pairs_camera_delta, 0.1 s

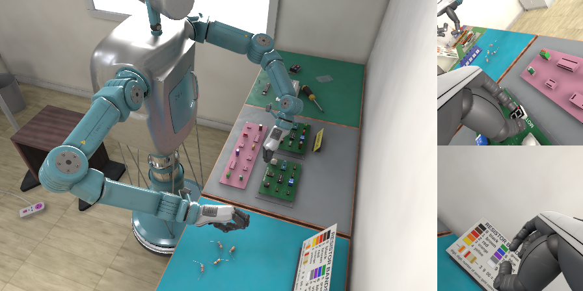R 62 241 966, 61 62 49, 78 -34 -53, 10, tips 17 29 107, 18 65 108, 6 43 74. L 193 49 1296, -1 71 71, 52 -60 61, 7, tips 16 -31 124, 16 -60 125, 7 -45 62. Base. Camera 1020, 0 -70 -72

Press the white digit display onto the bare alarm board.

R: position x=+0 y=+0 z=+0 grip=+1 thumb thumb_x=+0 thumb_y=-1 thumb_z=+0 index index_x=+0 index_y=+0 index_z=+0 middle middle_x=+0 middle_y=+0 middle_z=-1 | L: position x=+9 y=+33 z=-14 rotation rx=-0.6 ry=-8.4 rz=-9.3 grip=-7 thumb thumb_x=+1 thumb_y=-12 thumb_z=-3 index index_x=+2 index_y=+11 index_z=-4 middle middle_x=+0 middle_y=+0 middle_z=+0 | base forward=+0 left=+0 turn_left=+0.0
